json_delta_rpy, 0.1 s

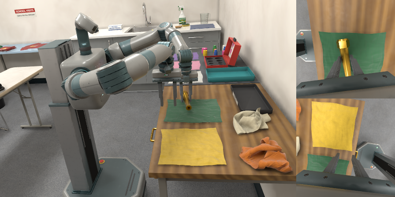R 511 -218 978, 0 0 -100, -100 0 0, 50. L 592 34 875, 0 1 -100, 99 14 0, 35. Base. Camera 604 -1266 1497, -16 89 -42, 99 14 -9

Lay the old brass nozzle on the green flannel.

{"left": {"position": {"x": 0.6, "y": -3.3, "z": -6.0}, "grip": 0.00}}
